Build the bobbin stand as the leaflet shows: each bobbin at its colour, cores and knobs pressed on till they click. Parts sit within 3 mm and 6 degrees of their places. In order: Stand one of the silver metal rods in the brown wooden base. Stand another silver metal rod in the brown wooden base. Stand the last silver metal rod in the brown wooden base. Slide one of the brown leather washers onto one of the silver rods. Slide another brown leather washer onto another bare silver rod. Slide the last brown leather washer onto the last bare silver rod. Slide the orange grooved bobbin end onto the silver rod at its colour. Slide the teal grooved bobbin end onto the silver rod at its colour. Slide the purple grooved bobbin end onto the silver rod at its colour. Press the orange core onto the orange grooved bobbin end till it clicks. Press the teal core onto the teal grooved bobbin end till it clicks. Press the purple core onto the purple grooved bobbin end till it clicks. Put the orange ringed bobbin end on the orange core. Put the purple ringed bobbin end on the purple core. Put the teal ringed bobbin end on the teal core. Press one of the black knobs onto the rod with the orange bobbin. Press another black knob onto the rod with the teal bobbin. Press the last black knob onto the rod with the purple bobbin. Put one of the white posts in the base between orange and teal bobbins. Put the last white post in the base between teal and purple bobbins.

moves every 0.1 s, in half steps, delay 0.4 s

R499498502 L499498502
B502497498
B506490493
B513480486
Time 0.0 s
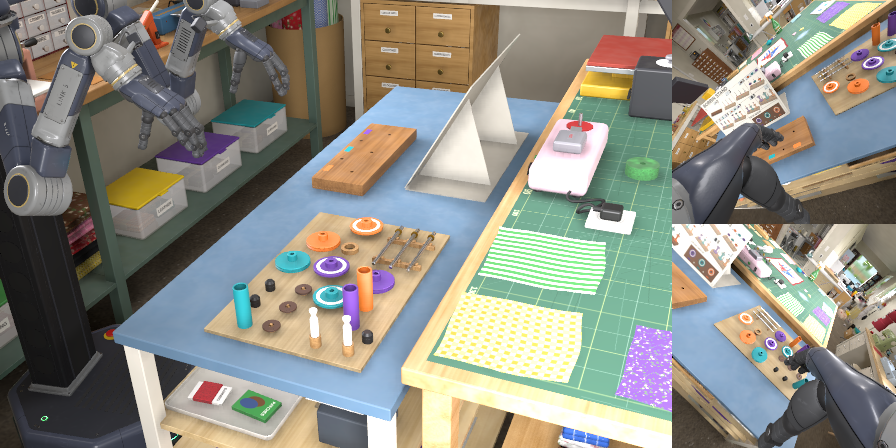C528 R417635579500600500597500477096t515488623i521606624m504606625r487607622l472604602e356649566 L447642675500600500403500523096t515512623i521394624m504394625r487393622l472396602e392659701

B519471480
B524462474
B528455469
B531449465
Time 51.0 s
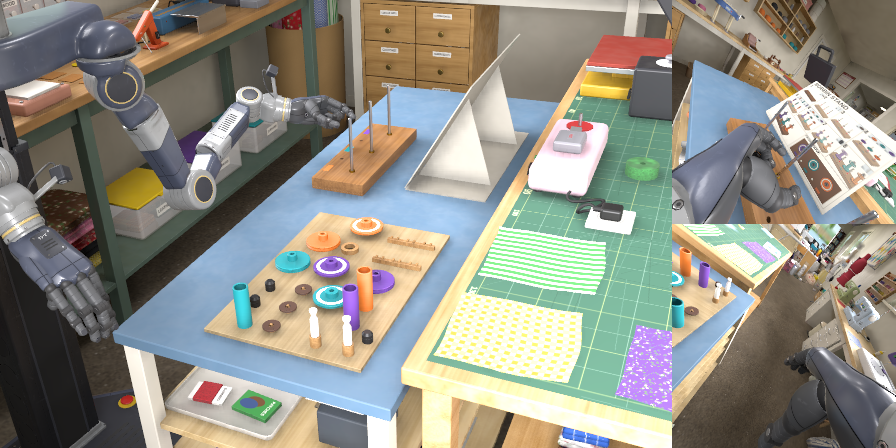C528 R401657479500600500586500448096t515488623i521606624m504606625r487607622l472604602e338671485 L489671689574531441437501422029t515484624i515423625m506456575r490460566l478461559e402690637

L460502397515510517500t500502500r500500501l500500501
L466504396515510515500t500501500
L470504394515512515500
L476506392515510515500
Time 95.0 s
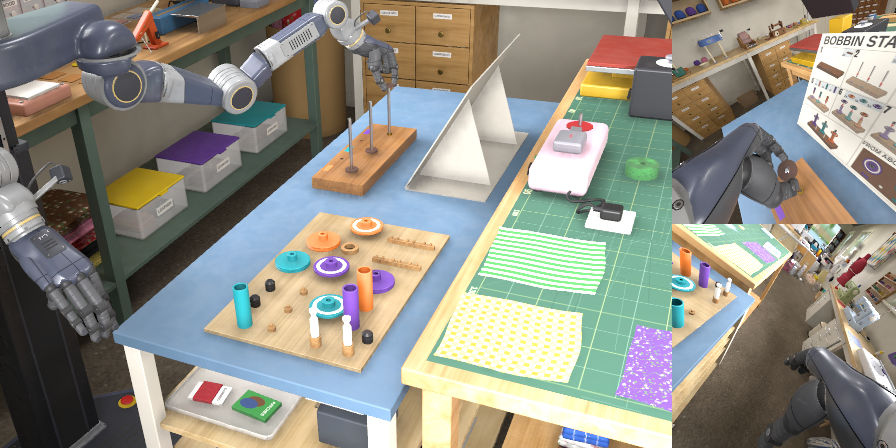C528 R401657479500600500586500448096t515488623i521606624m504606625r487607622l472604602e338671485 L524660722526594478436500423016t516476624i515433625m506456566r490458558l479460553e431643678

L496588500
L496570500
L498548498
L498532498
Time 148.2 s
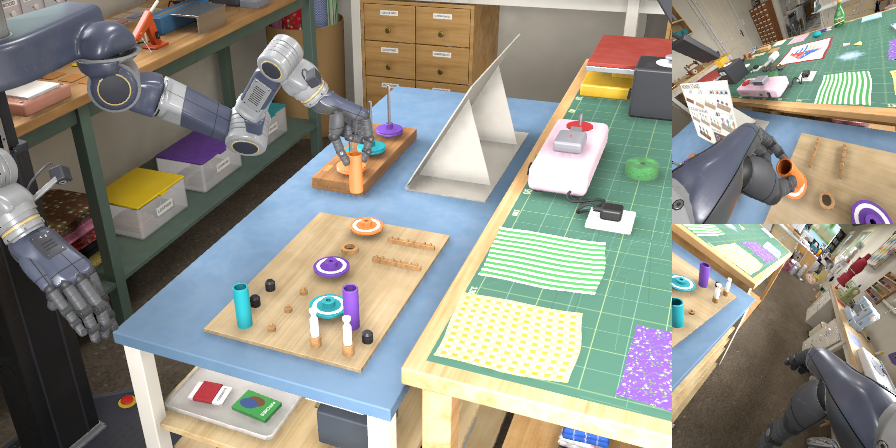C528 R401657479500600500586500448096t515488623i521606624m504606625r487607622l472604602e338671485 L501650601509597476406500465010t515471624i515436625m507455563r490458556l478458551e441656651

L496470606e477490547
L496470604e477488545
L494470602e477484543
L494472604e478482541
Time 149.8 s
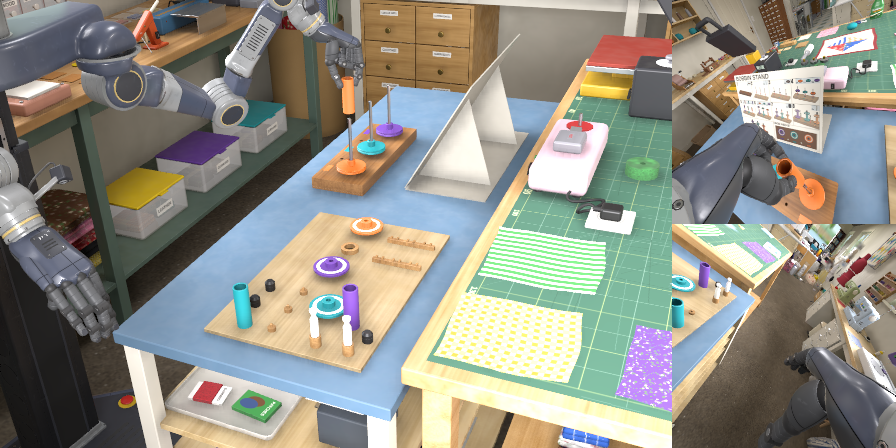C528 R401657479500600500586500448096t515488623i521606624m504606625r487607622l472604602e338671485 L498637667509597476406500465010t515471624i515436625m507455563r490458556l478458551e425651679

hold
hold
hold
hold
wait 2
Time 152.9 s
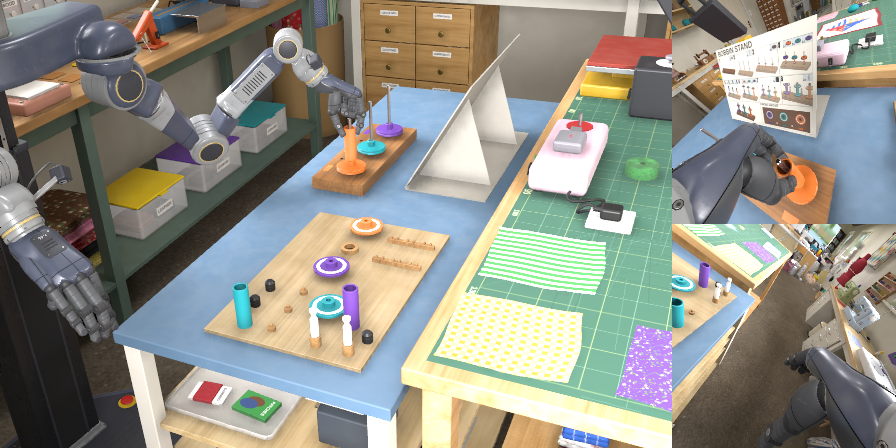C528 R401657479500600500586500448096t515488623i521606624m504606625r487607622l472604602e338671485 L498667667508597476407499464010t515471624i515436625m507455563r490458556l478458551e412671671

L498512500
hold
hold
L498502502
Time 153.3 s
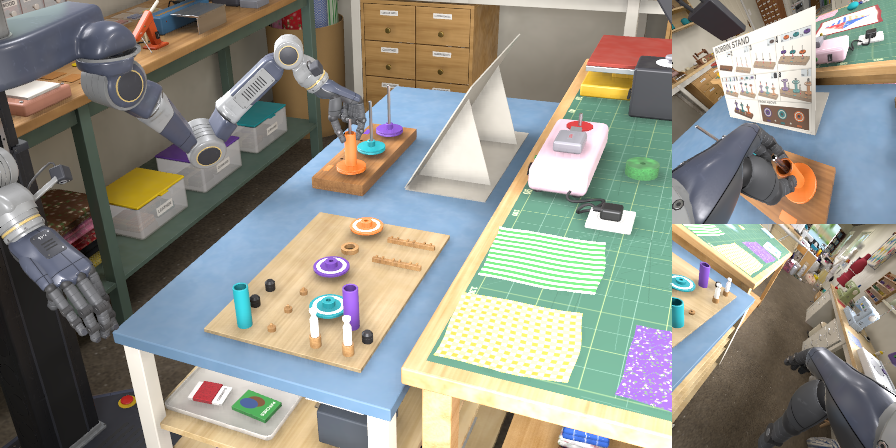C528 R401657479500600500586500448096t515488623i521606624m504606625r487607622l472604602e338671485 L499670667509597476406500465010t515471624i515436625m507455563r490458556l478458551e411672670

L498494502
L498490500
L498484500
hold
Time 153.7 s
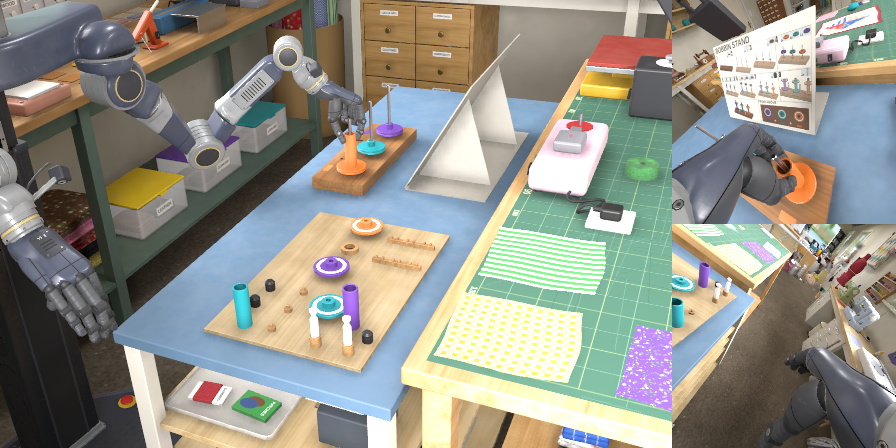C528 R401657479500600500586500448096t515488623i521606624m504606625r487607622l472604602e338671485 L498670667509597476406500465010t515471624i515436625m507455563r490458556l478458551e411673670

hold
hold
hold
L498506500
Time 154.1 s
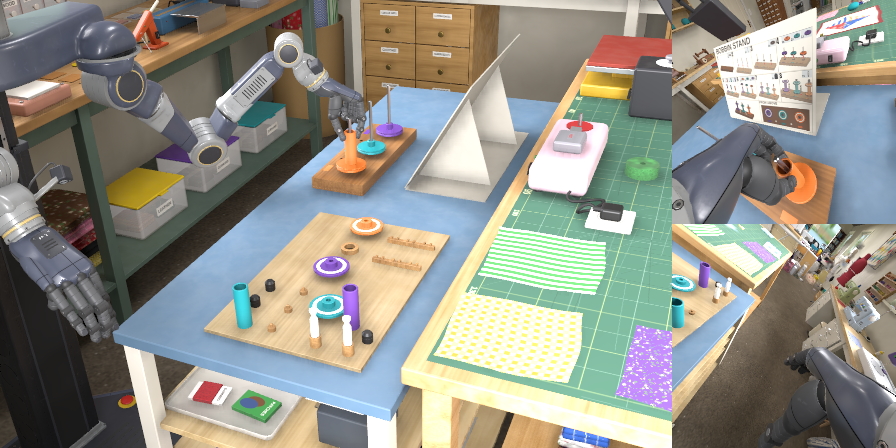C528 R401657479500600500586500448096t515488623i521606624m504606625r487607622l472604602e338671485 L498668667508597476407499464010t515471624i515436625m507455563r490458556l478458551e412671671

L496512500t502481494i503517494r500499500
L496508500t501493499i501506499
L498500500t500501500i500499500r500501500
Lt500502500i500498500r500501500
Lt500503500i500497500
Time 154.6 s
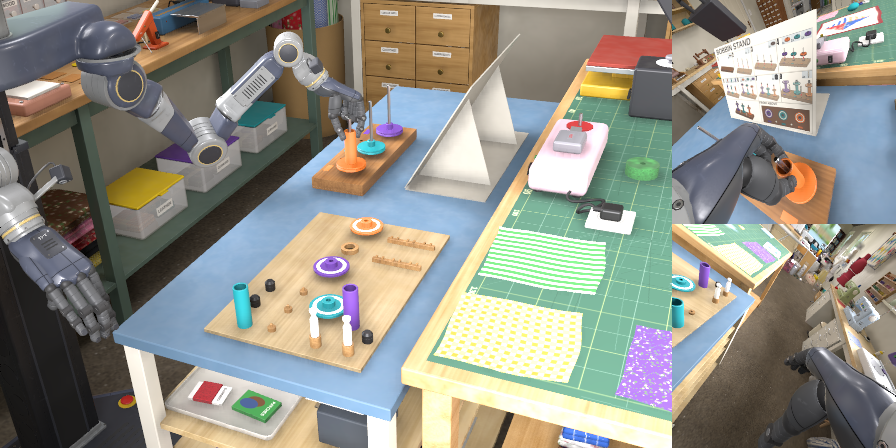C528 R401657479500600500586500448096t515488623i521606624m504606625r487607622l472604602e338671485 L498670667508597476407499465010t515471624i515436625m507455563r490458556l478458551e411672670

Lt500504500i500497500
Lt500507500i500494500m500501505r500500503l500502504
Lt500505500m500502507r500501503l500501503
Lm500502507r500501507l501502505
Lm499500506l500500503
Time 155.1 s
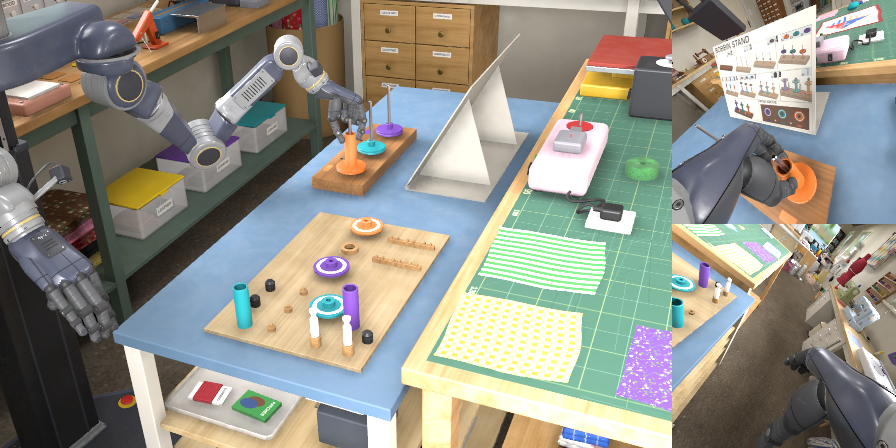C528 R401657479500600500586500448096t515488623i521606624m504606625r487607622l472604602e338671485 L499670667508597476407499465017t515475624i515431625m507455563r490458556l478458551e411672670

Lm499499504l500500503
Lm500499503r500500502l500500502
L498494500r500500502
L496474498m500500501r500500502l501500501
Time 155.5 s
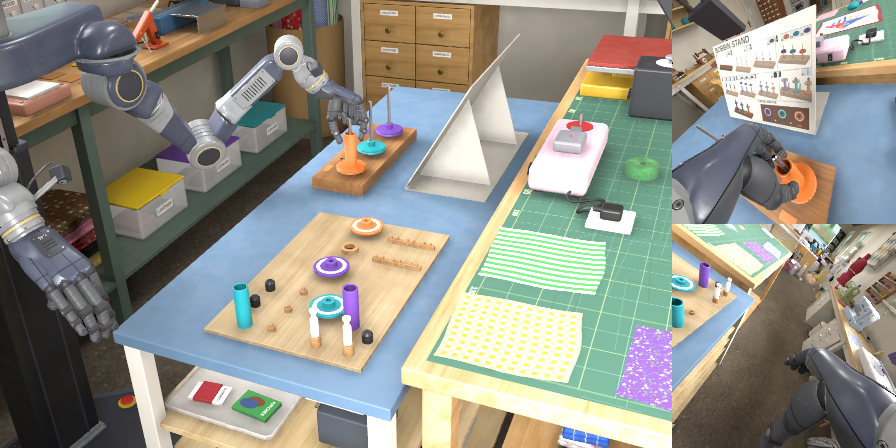C528 R401657479500600500586500448096t515488623i521606624m504606625r487607622l472604602e338671485 L498670667508597476407499465022t514479624i515427625m507457571r490460563l478460556e411672670

L496452494l501500501
L490438473500502500500e525470515
L481436449l500501501e525472512
L470460426500504500500
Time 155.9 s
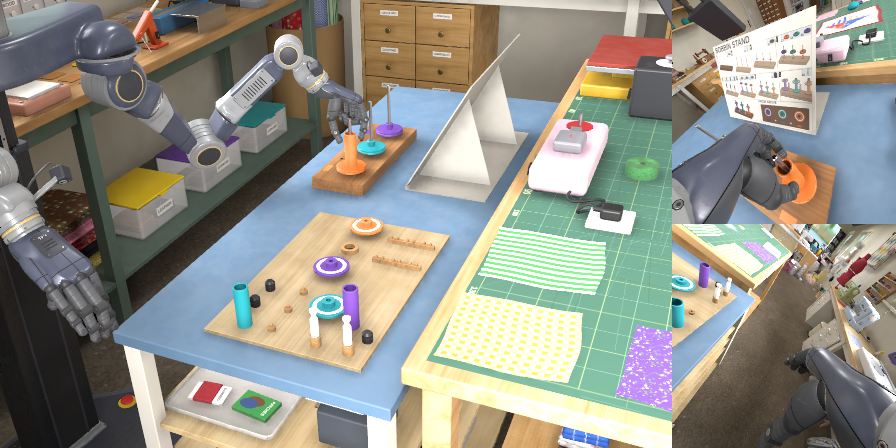C528 R401657479500600500586500448096t515488623i521606624m504606625r487607622l472604602e338671485 L498667667509597476407500464023t514480624i515427625m506457574r490460566l479460558e412671670

L465490408500506500500
L464506400500506500500
L464510400500506500500
L464510400500506500500e508514472
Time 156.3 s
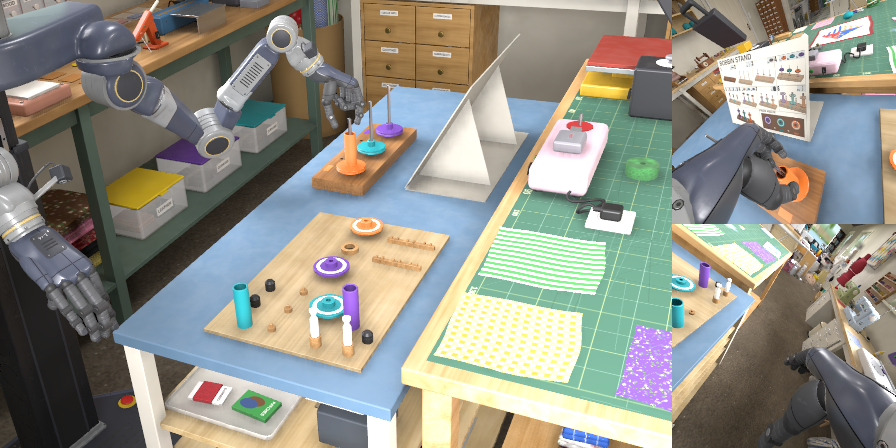C528 R401657479500600500586500448096t515488623i521606624m504606625r487607622l472604602e338671485 L494657654508597476406500467023t514480624i515427625m506457574r490460566l479461560e417667672

L464510400498506500500e512510473
L464510402498506500500e516510469
L464510402500506500500e520508465
L464512402500506502500e522504461
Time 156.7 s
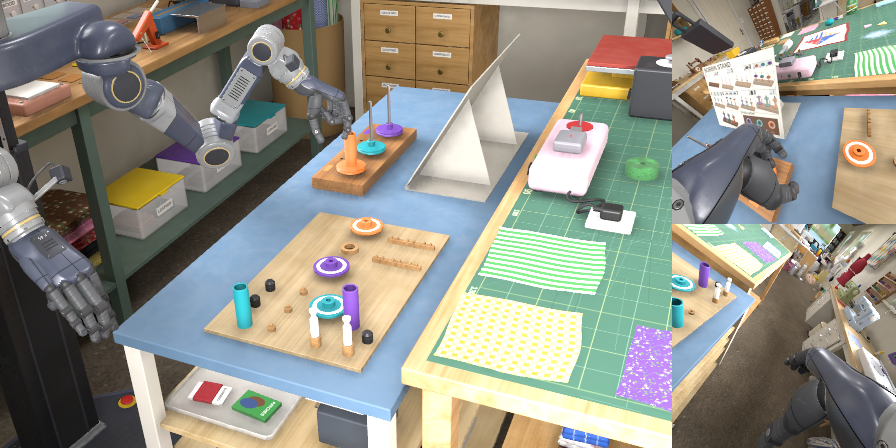C528 R401657479500600500586500448096t515488623i521606624m504606625r487607622l472604602e338671485 L488659635508597476405500470023t514480624i515427625m506457574r490460566l478461560e419671665

L464512400498506502500e524502459
L464510400498506500500
L464510402500506500500
L466510402500506500500
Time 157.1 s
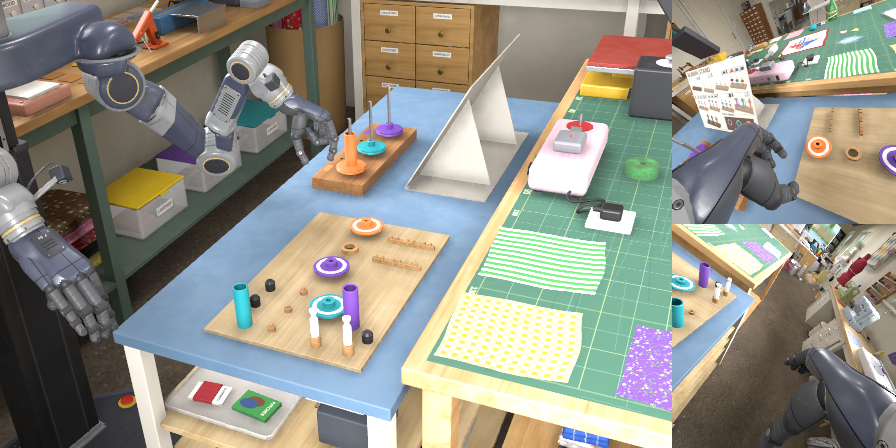C528 R401657479500600500586500448096t515488623i521606624m504606625r487607622l472604602e338671485 L480661613507597476403500474023t514480624i515427625m506457574r490460566l478461560e422673658

L466510402500506500500e531490448
L464510402500506500500e529488446
L464510402e528488438
L464510402498504500500e524488433
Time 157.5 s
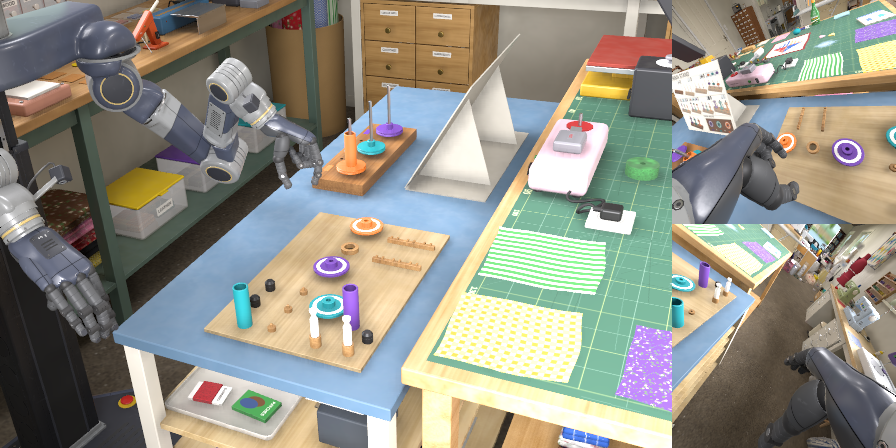C528 R401657479500600500586500448096t515488623i521606624m504606625r487607622l472604602e338671485 L472664591505597475402500478023t514480624i515427625m506457574r490460566l478461560e428673647

L466510402498506500500e520486433
L466510402500506500500e516484431
L464510402500506500500e512484429
L464510402498506500500e506484428
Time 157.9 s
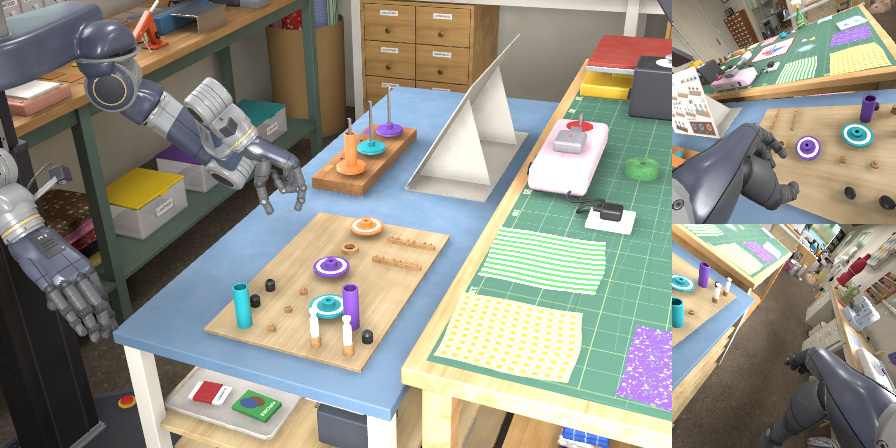C528 R401657479500600500586500448096t515488623i521606624m504606625r487607622l472604602e338671485 L465666569505597475402500481023t515480624i515427625m506457574r490460566l478461560e435670634

L466510404498506500500
L465510406498506500500
L467508414498506500500
L476510434
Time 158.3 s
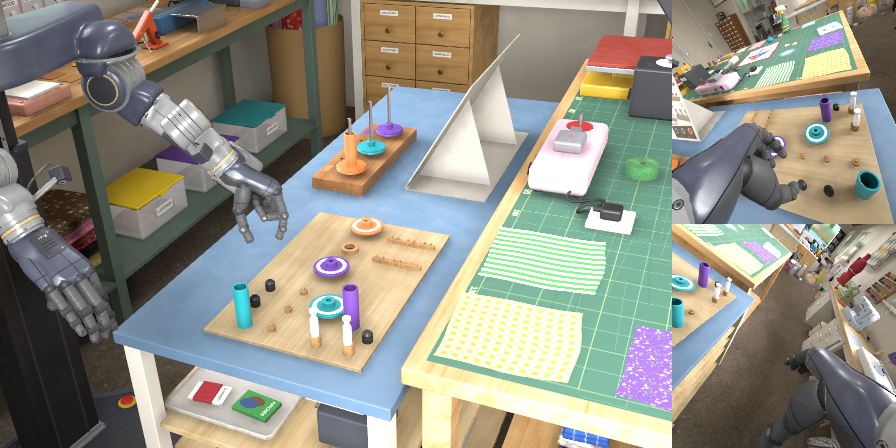C528 R401657479500600500586500448096t515488623i521606624m504606625r487607622l472604602e338671485 L457669544503597475401500486023t515480624i515427625m506457574r490460566l478461560e437666618

L484510459
L491506481
hold
L500500502500502500500
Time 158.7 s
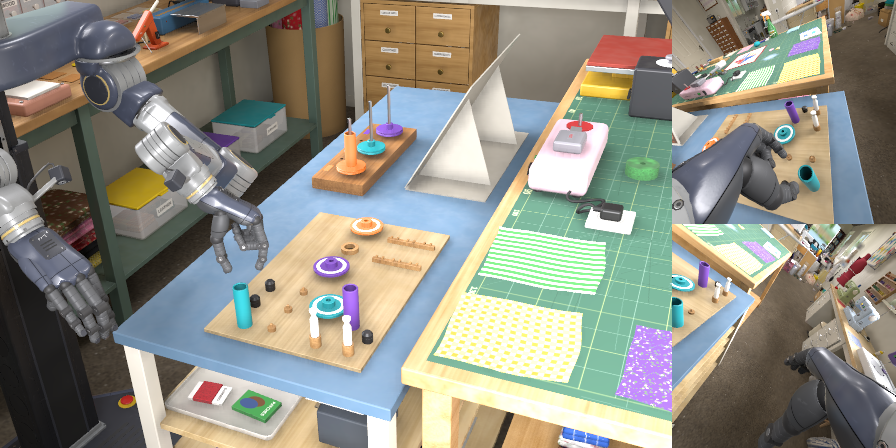C528 R400657479500600500586500448096t515488623i521606624m504606625r487607622l472604602e338671485 L451672527502597475401500489023t515480624i515427625m506457574r490460566l479461560e436663604

Le506496504
hold
hold
hold
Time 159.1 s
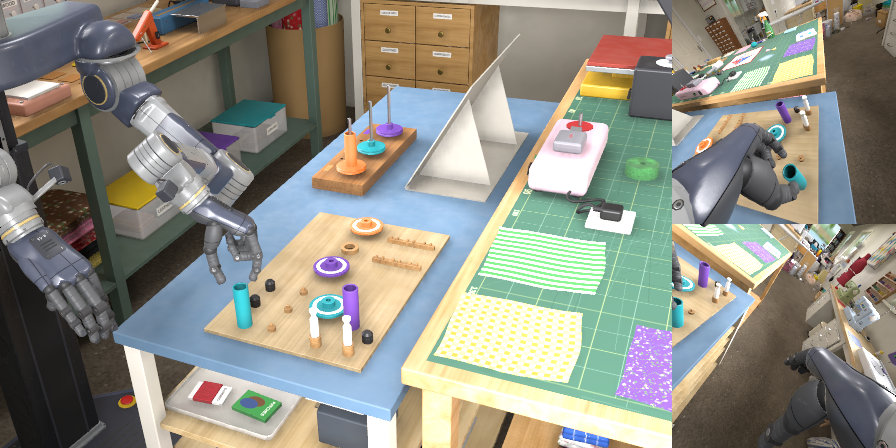C528 R401657479500600500586500448096t515488623i521606624m504606625r487607622l472604602e338671485 L450672525502597475400500490023t515480624i515427625m506457574r490460566l479461560e435663602

hold
L500498504
L500498506
hold
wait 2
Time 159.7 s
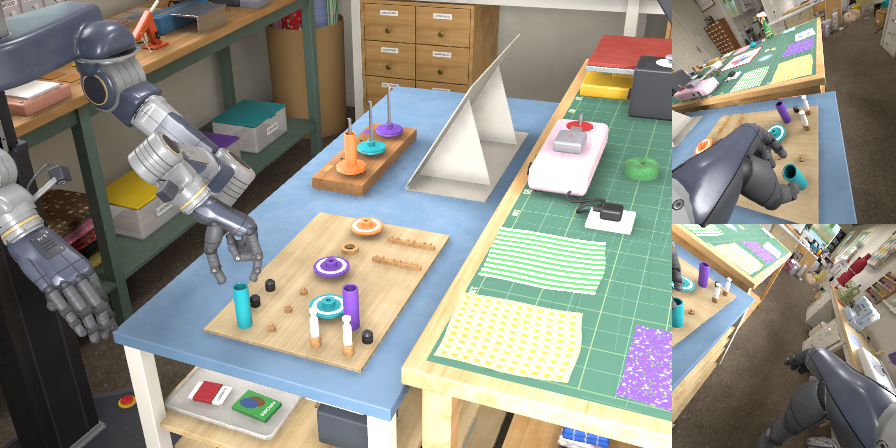C528 R401657479500600501586500448096t515488623i521606624m504606625r487607622l472604602e338671485 L450672525502597474400500490023t515480624i515427625m506457574r490460566l479461560e436662602

L500516502
L502532502
L502536504
L500528504
L498516502
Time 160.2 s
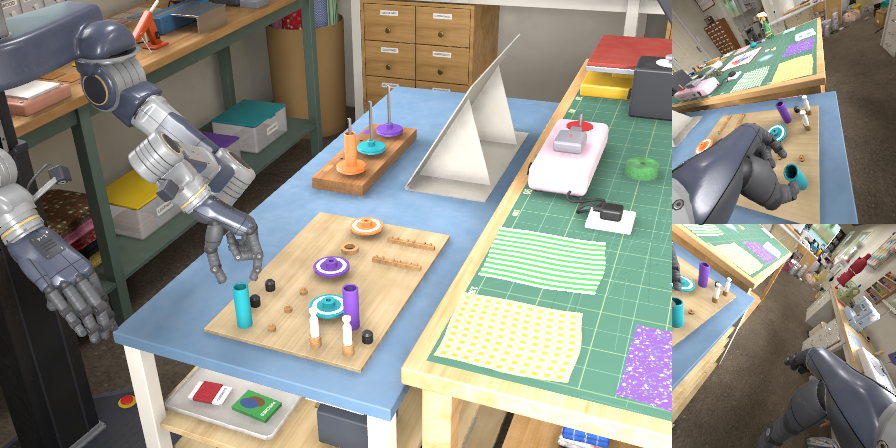C528 R401657479500600501586500448096t515488623i521606624m504606625r487607622l472604602e338671485 L450673526502597474400500490023t515480624i515427625m506457574r490460566l479461560e435663603

hold
hold
Lt501495500i500504500
Li500505500
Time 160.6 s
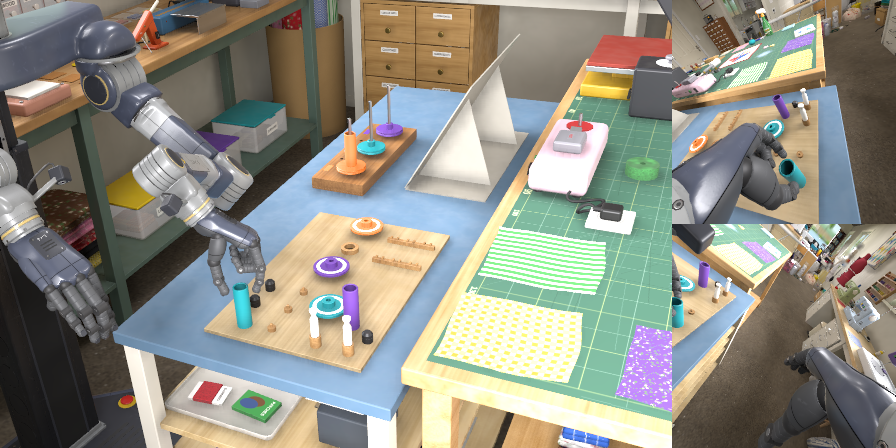C528 R401657479500600501586500448096t515488623i521606624m504606625r487607622l472604602e338671485 L451680526502597475400500490023t515480624i515427625m506457574r490460566l479461560e433666605

Lt501495500i500505500
Lt500495500i500505500
Li500505500
Lt500496500i500505500
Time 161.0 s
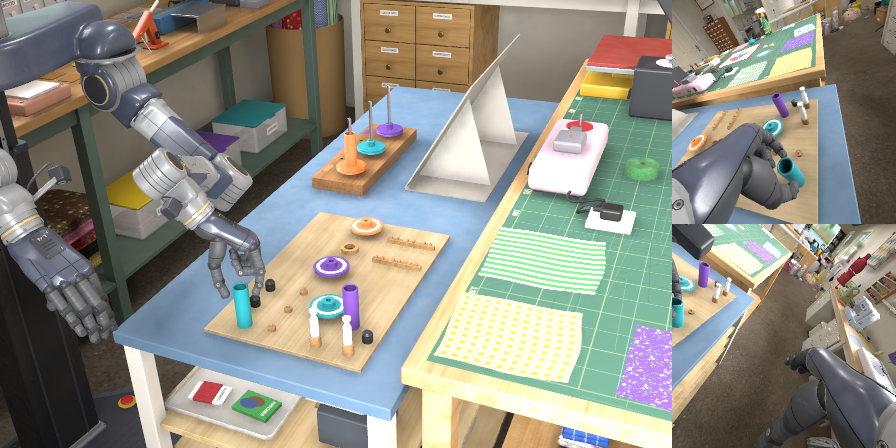C528 R401657479500600501586500448096t515488623i521606624m504606625r487607622l472604602e338671485 L451680526502597475400500490017t515475624i515430626m506457574r490460566l479461560e433667605

Lt500497499i500504499
Lt501487496i502513496m500500498r500500498l500499498
L500498502t502479493i503521493m500500497r500500497l501500497
L500488502t502476492i504523492m500500497l501499497
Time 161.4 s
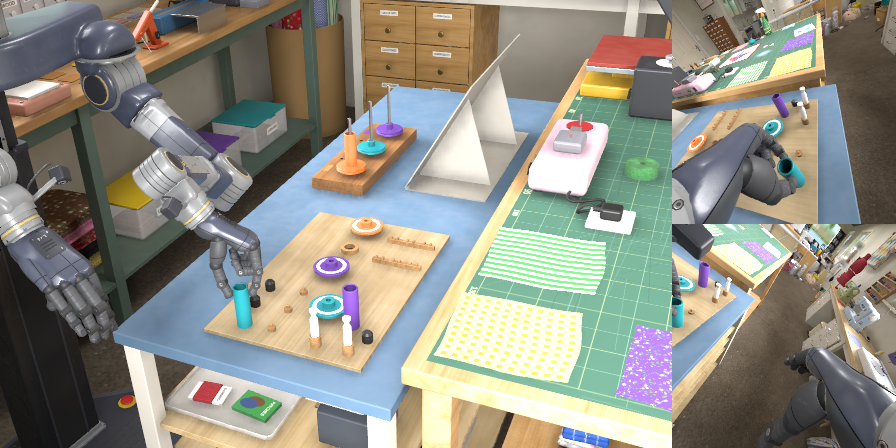C528 R401657479500600501586500448096t515488623i521606624m504606625r487607622l472604602e338671485 L451680526502597474400500490012t515472625i515434626m506457574r490460566l479461560e433667605

L500476502i504523491m500500497r500500497l501499497
L498464502t502476492i503523491m500500497r500500497
L498458502m500500497r500500497l500500498e515476487
L500460504m500500497r500500497l500500498
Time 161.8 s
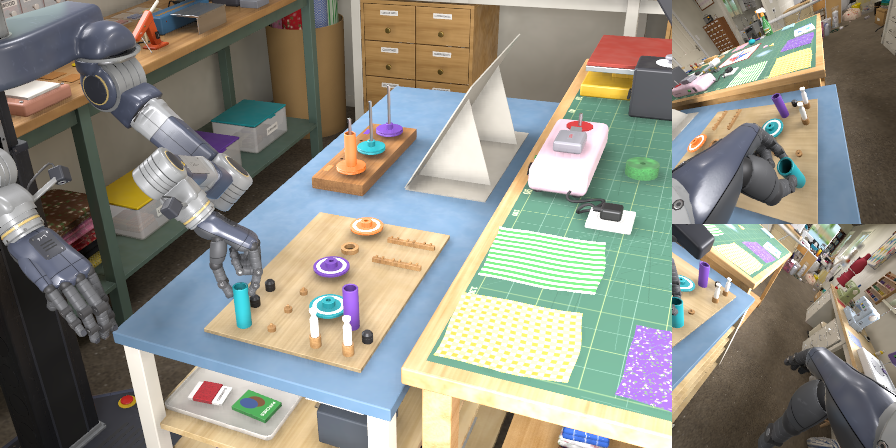C528 R401657479500600501586500448096t515488623i521606624m504606625r487607622l472604602e338671485 L451679526502597474400500490010t516471624i516436625m506457571r490460563l479461557e434666605

L500466502
L498480502i504522492m500500497r500499497l500499498
hold
Lm500500497l500499498
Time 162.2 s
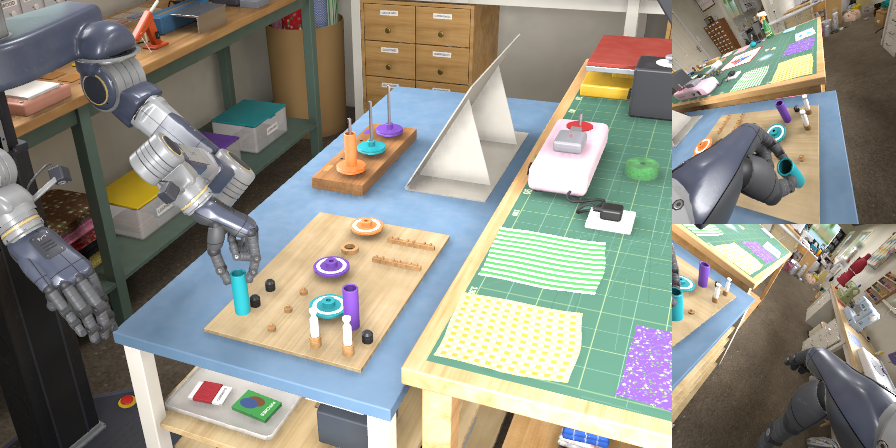C528 R401657479500600501586500448096t515488623i521606624m504606625r487607622l472604602e338671485 L451670526502597474400500490010t515471624i515436625m506456567r490460559l479460554e436662602

Lm500499498r500499499
L502498506
L507488522
L514476541m500499499r499499499
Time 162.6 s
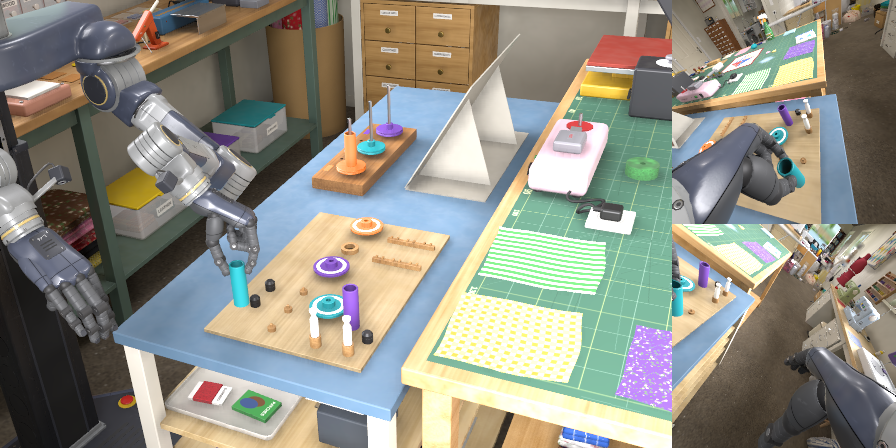C528 R401657479500600501586500448096t515488623i521606624m504606625r487607622l472604602e338671485 L450669526502597475400500490010t515471624i516436625m506456564r490459557l478459552e436661601

L522466565e525490546
L529460586e548464577
L532460596e554450597
L534460598e542452599
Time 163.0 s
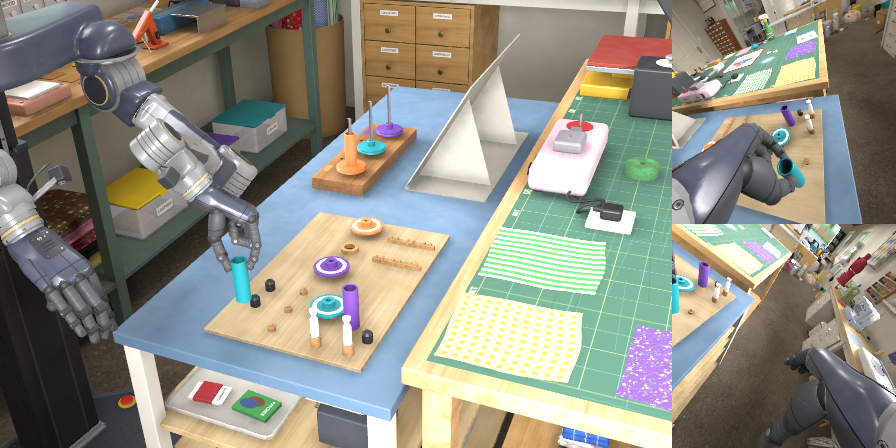C528 R401657479500600501586500448096t515488623i521606624m504606625r487607622l472604602e338671485 L452666530502597474400500490010t515471624i516436625m506455563r490458556l478459551e438661604

L534460598e526464596
L532458596500500500500e516464597
L532458596e510452607
L532460596e501438616
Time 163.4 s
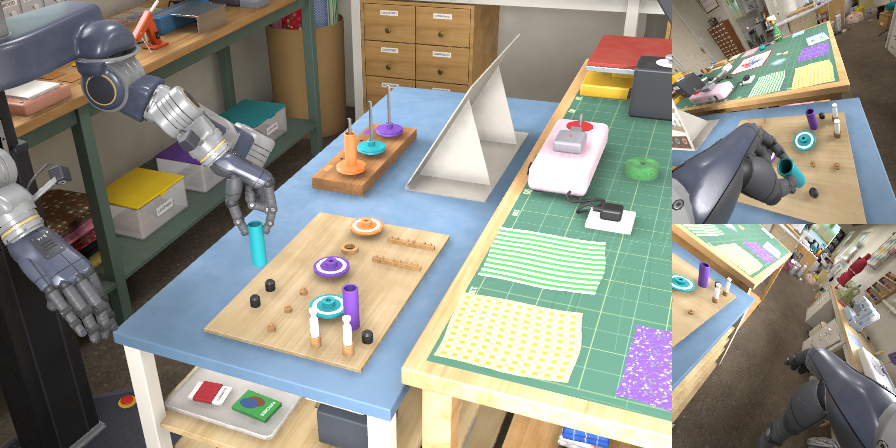C528 R401657479500600501586500448096t515488623i521606624m504606625r487607622l472604602e338671485 L460657552503597474400500490011t515471624i516436625m506455562r490458556l478458551e447652623

L532462598t504476492e487434619
L534462598e473434623
L534464598e455434624
L532468598e444452609
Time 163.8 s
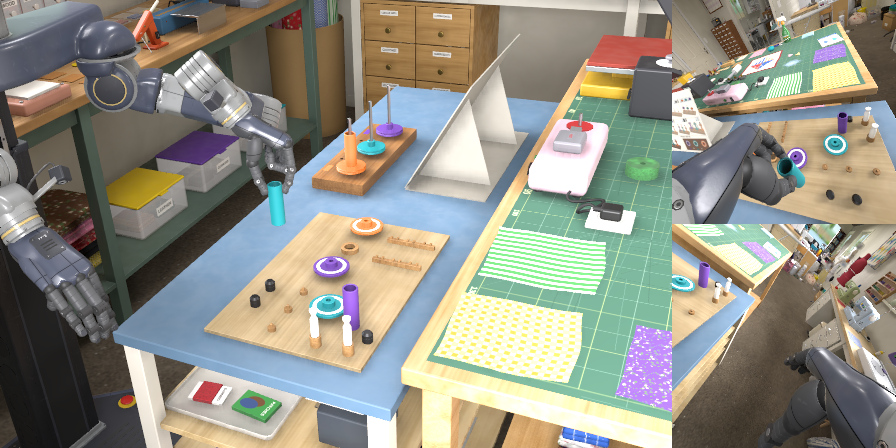C528 R401657479500600501586500448096t515488623i521606624m504606625r487607622l472604602e338671485 L467649570503596474400500490011t515471624i516436625m506455562r490458556l478458551e449642646

L532470600e441484585
L534472600e444508565
L536474600e449516549
L534478600e449512543
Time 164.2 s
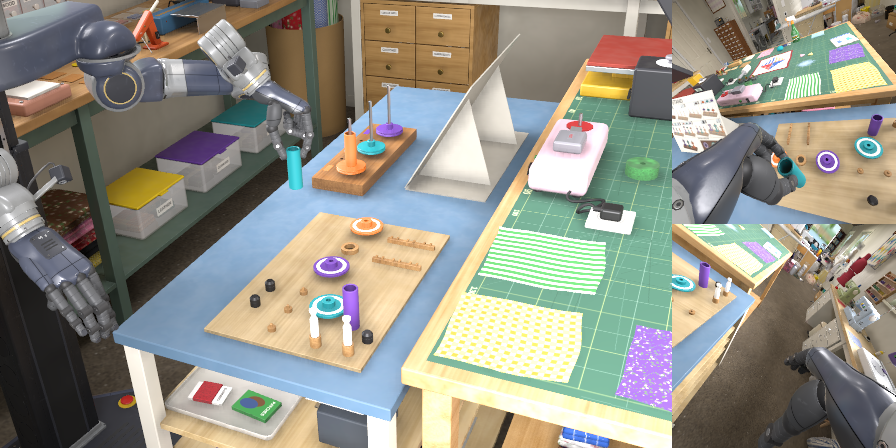C528 R401657479500600500586500448096t515488623i521606624m504606625r487607622l472604602e338671486 L475641594503597474400500490011t517471624i516436625m506455562r490458556l478458551e440629672

L532480600e452510537
L532482600e456510531
L534486600e463508524
L534488602e467506520
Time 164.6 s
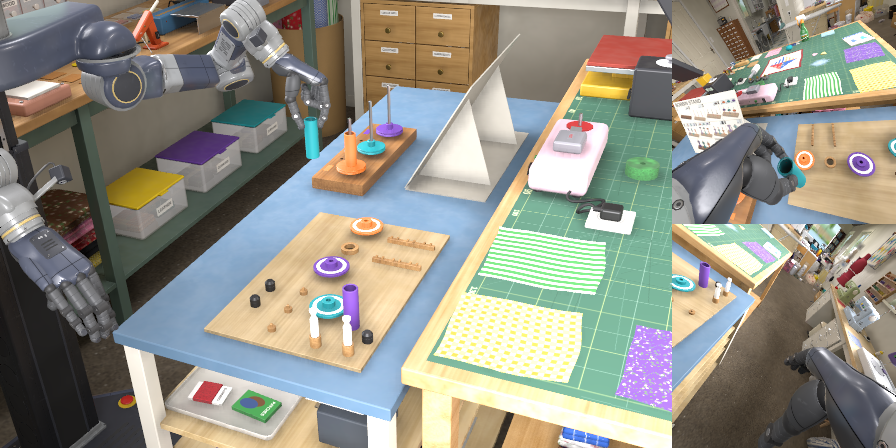C528 R401657479500600501586500448096t515488623i521606624m504606625r487607622l472604602e338671485 L482637614502596474400500490011t517471624i516436625m506455562r490458556l478458551e428631684

L534490602e477514511
L534494602
L534496600
L534498602
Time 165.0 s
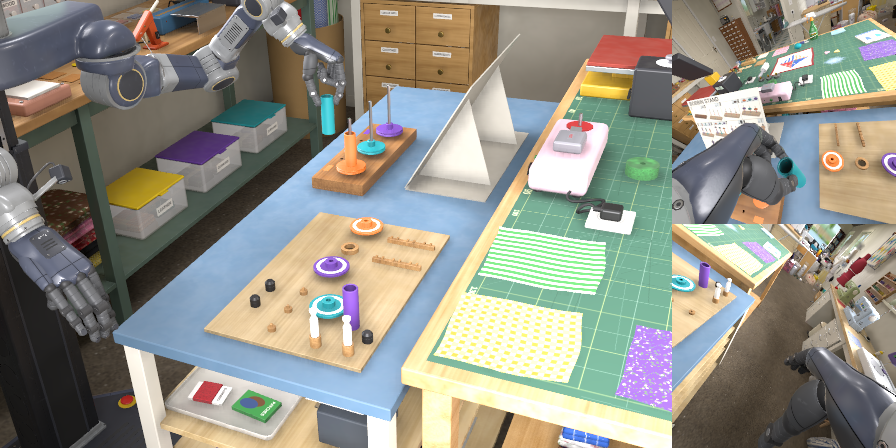C528 R401657479500600500586500448096t515488623i521606624m504606625r487607622l472604602e338671486 L491633639502596474400500490011t517471624i516436625m506455562r490458556l478458551e419633690

L534498602e494486508
L534498602e498476508
L532498600t501476491
L532498600
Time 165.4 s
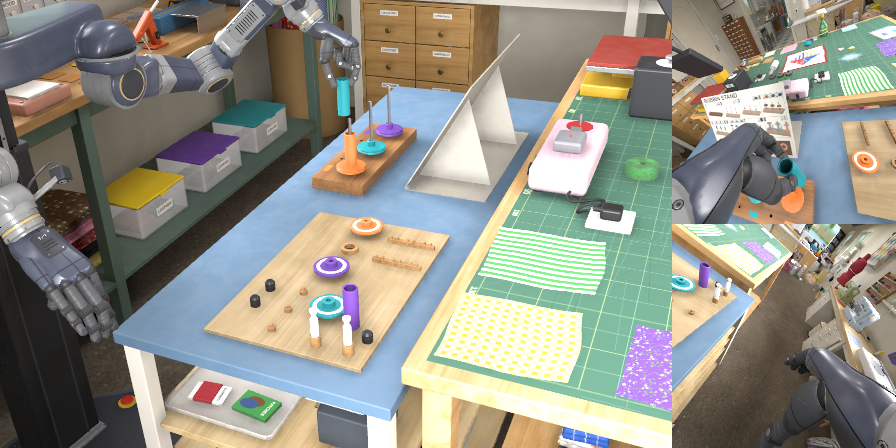C528 R401657479500600500586500448096t515488623i521606624m504606625r487607622l472604602e338671486 L498633658502596474400499490011t517471624i516436625m506455562r490458556l478458551e416635692

L532500596
L531502588
L521516559
L508528529502498500500
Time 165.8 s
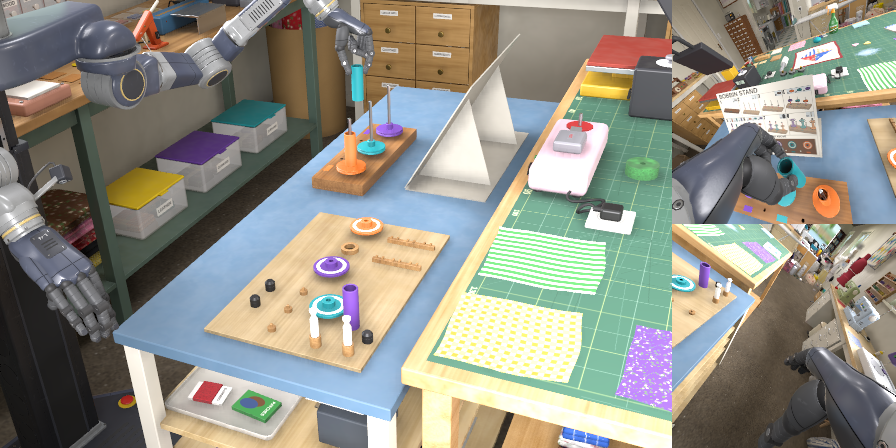C528 R401657479500600500586500448096t515488623i521606624m504606625r487607622l472604602e338671485 L506633681502596473400499490010t516471624i516436625m506455562r490458556l478458551e416630693

L502522508
hold
hold
hold
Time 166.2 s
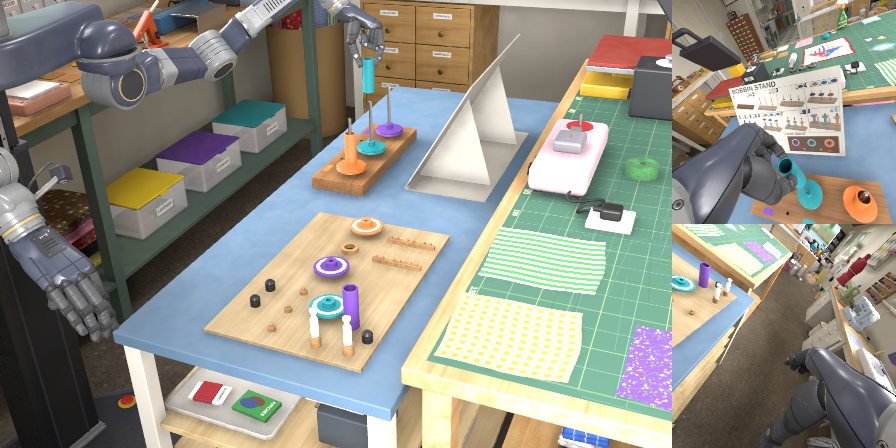C528 R401657479500600500586500448096t515488623i521606624m504606625r487607622l472604602e338671485 L511637695502596474401499490010t516470624i516435625m506455562r490458556l478458551e419627691

L496498500
hold
L496498498
L494496496
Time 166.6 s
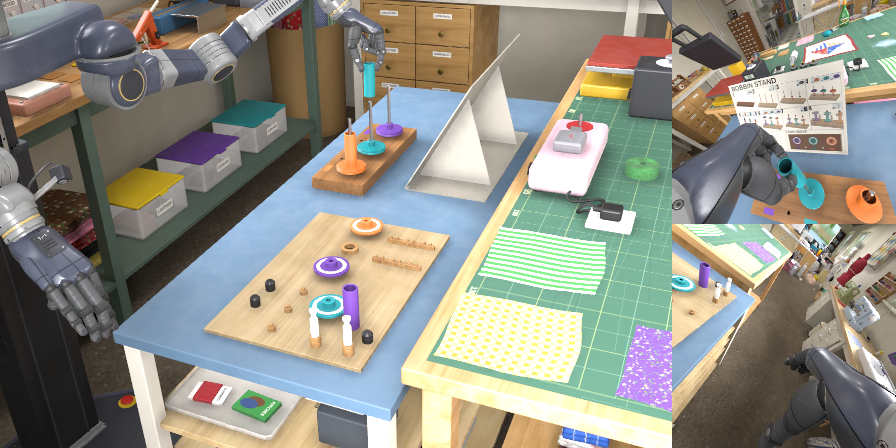C528 R401657479500600500586500448096t515488623i521606624m504606625r487607622l472604602e338671485 L511638695502597474401499490010t516470624i516435625m506455562r490458556l478458551e419628691

hold
hold
hold
hold
hold
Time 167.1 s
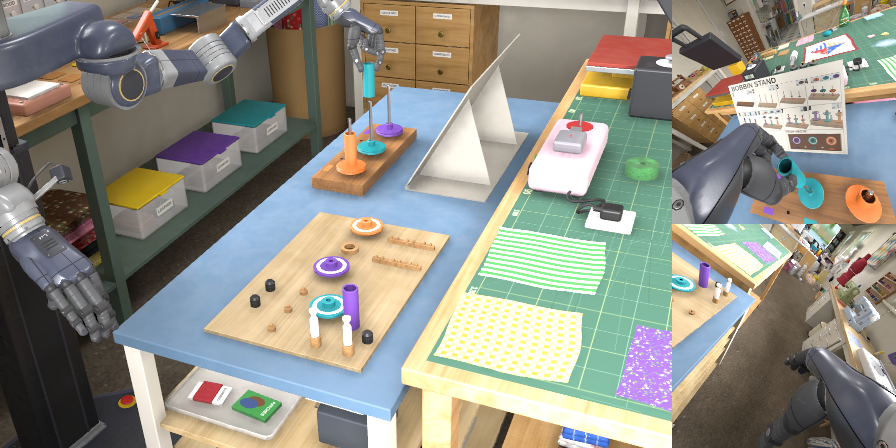C528 R401657479500600500586500448096t515488623i521606624m504606625r487607622l472604602e338671485 L511638695502597474401499490010t516470624i516435625m506455562r490458556l478458551e419628691

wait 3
L498516498502500498500e492510504
L498538496504500496500e486526505
L498560498
L498576500
L498584500
L498580500
L496562500
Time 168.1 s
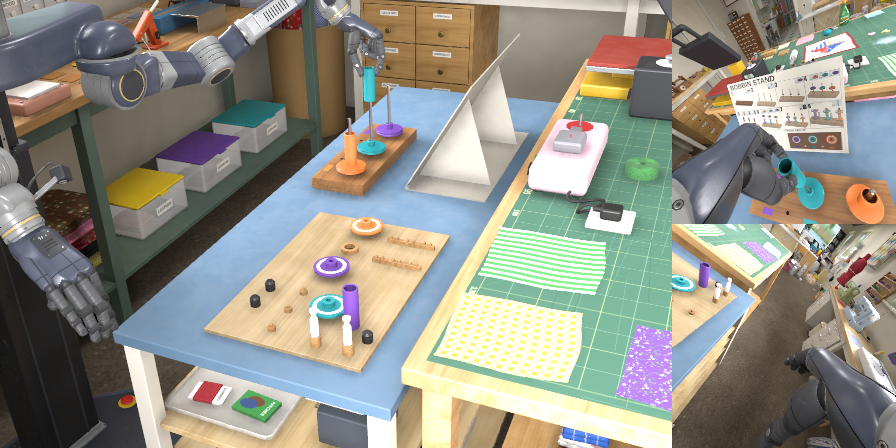C528 R401657479500600500586500448096t515488623i521606624m504606625r487607622l472604602e338671485 L511643694503597476401501490010t516470624i516435625m506455562r490458556l478458551e416633692

L496542500e490520497
L496520500
hold
hold
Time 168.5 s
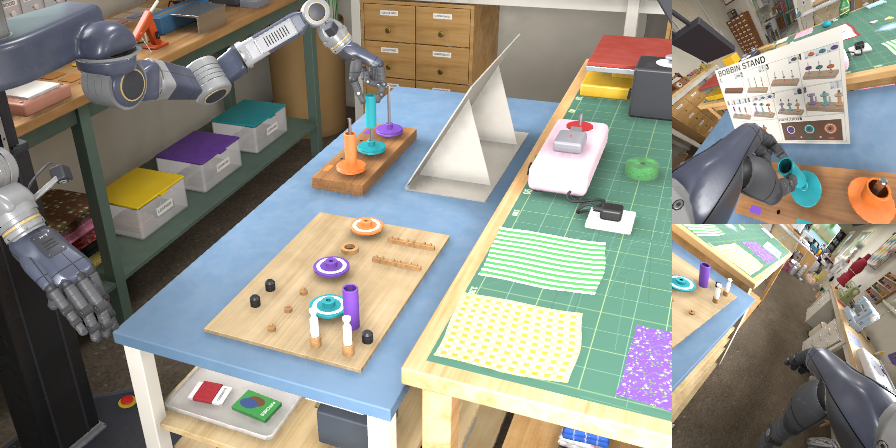C528 R401657479500600500586500448096t515488623i521606624m504606625r487607622l472604602e338671485 L511663694504597476401501490010t516470624i516435625m506455562r490458556l478458551e414644690

L498498498
hold
hold
hold
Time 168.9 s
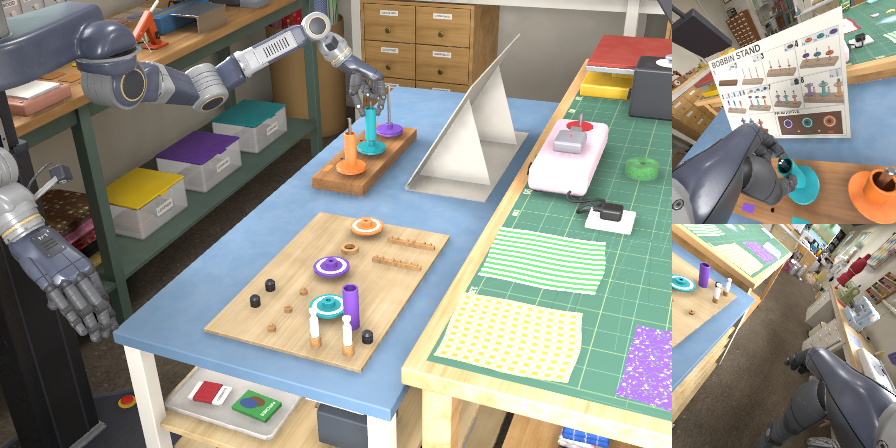C528 R401657479500600500586500448096t515488623i521606624m504606625r487607622l472604602e338671485 L511666694504597476401501490010t516470624i516435625m506455562r490458556l478458551e413645690

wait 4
L496502500
L496506500502502500500
L498510500t501477492i504523491
L498512500
L498516500
L498514500500498498500
L496514500
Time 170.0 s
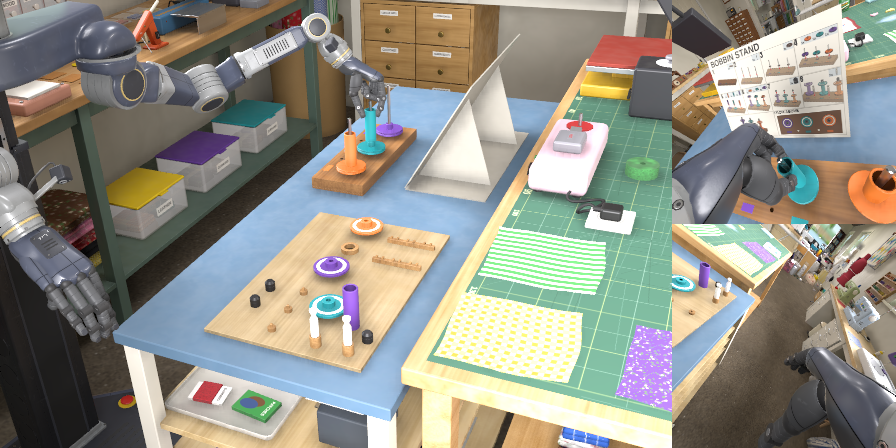C528 R401657479500600500586500448096t515488623i521606624m504606625r487607622l472604602e338671485 L511667694503597477400501490010t516470624i517435625m506455562r490458556l478458551e413646690

L496512500t505477492
hold
hold
L498502500t506477492i499524491
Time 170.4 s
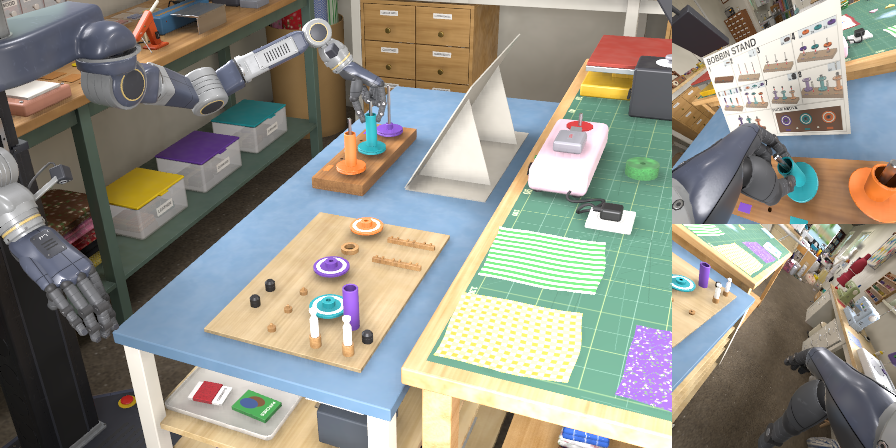C528 R401657479500600500586500448096t515488623i521606624m504606625r487607622l472604602e338671485 L511670694504597477401502490010t513470624i520436626m506455562r490458556l478458551e412648689

L498496500
L498490500
L498486500
L496486500i504523492
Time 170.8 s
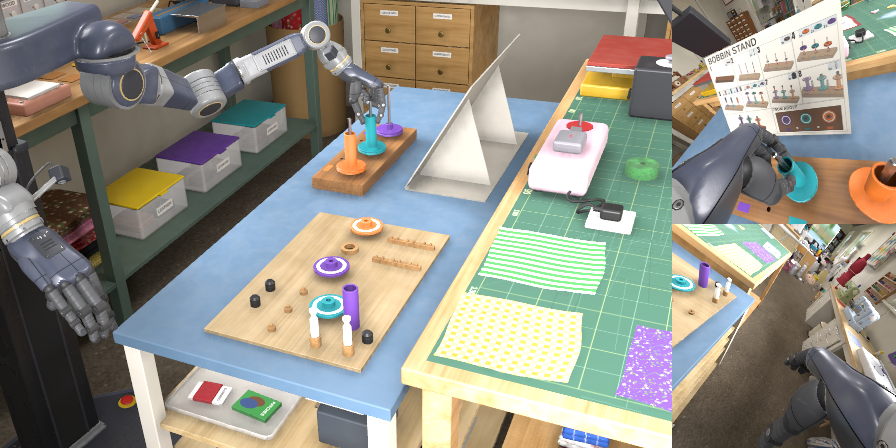C528 R401657479500600500586500448096t515488623i521606624m504606625r487607622l472604602e338671485 L511670694504597477401502490010t514470624i520436626m506455562r490458556l478458551e412648689

hold
hold
hold
hold
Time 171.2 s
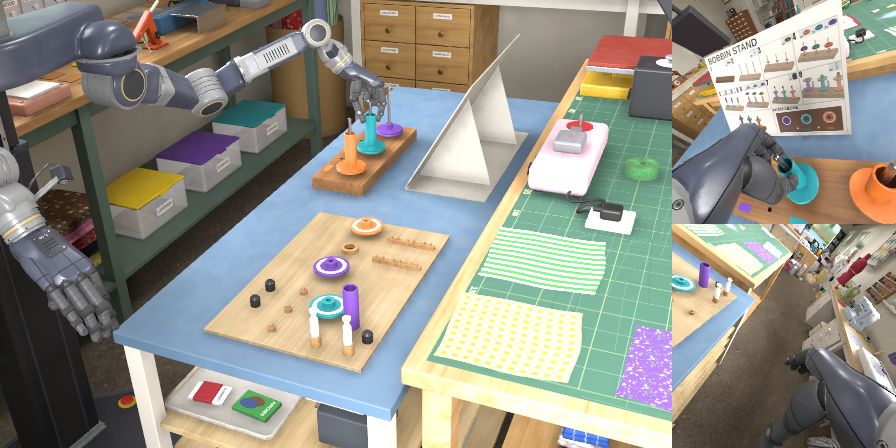C528 R401657479500600500586500448096t515488623i521606624m504606625r487607622l472604602e338671485 L511669695504597477401502490010t518470624i515436625m506455562r490458556l478458551e412647689

L498504500t500477492i504523491
L498510500t500483495i503518494
L498508498t500494499i501506499
Lt500501500i500499500
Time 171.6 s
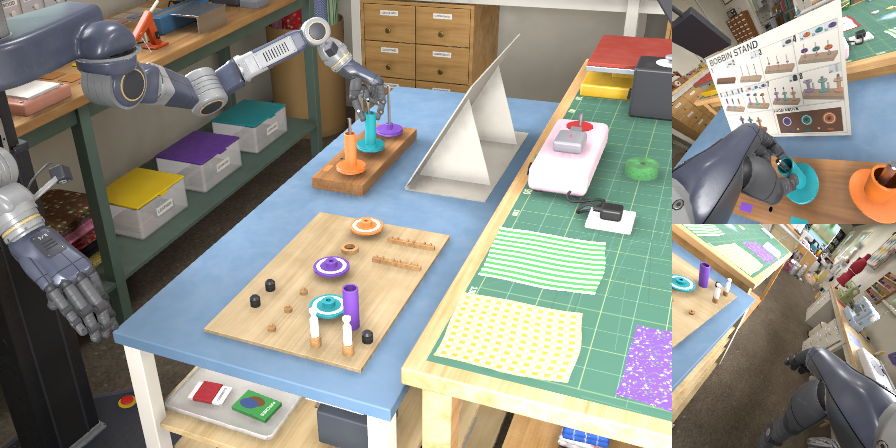C528 R401657479500600500586500448096t515488623i521606624m504606625r487607622l472604602e338671485 L511669695504597477401502490010t518470624i515435625m506455562r490458556l478458551e412647689

Lt500502500i500498500
Lt500503500i500497500
Lt500504500i500496500
Lt499507500i500493500m500501505r500500503l500500503
